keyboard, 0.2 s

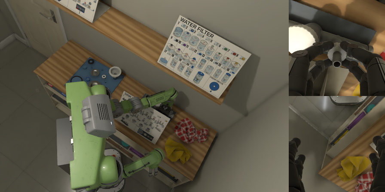R 220 1524 280, 0 100 0, -20 0 98, 126, tips 18 -74 147, 18 74 147, -18 74 147, -18 -74 147. L 377 1674 784, 0 100 0, 96 0 -28, 10, tips 19 13 146, 18 -13 146, -18 -13 146, -18 14 146. Base. Camera 1775, 10 88 46, 99 -12 0

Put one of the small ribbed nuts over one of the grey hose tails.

L> e22 x10 index 0 0 1 middle 0 -1 0
